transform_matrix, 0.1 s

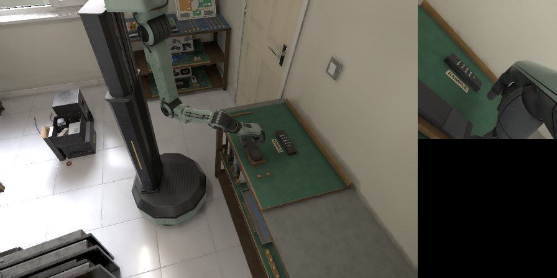R 551 -200 141, 32 -12 -94, 92 29 27, 48, tips 20 10 148, 20 102 149, 8 52 90, -14 48 80. Camera 334 -1015 1087, -1 66 -75, 100 3 0
matrix: -0.239 0.918 0.316 0.551 0.950 0.289 -0.122 -0.200 -0.203 0.271 -0.941 0.141; gripper: 0.048; thumb: 0.020 0.010 0.148; index: 0.020 0.102 0.149; middle: 0.008 0.052 0.090; ring: -0.014 0.048 0.080

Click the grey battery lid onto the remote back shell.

matrix: -0.215 0.883 0.417 0.544 0.931 0.314 -0.184 -0.202 -0.293 0.349 -0.890 0.163; gripper: 0.050; thumb: 0.021 0.009 0.149; index: 0.019 0.103 0.150; ring: -0.014 0.048 0.079
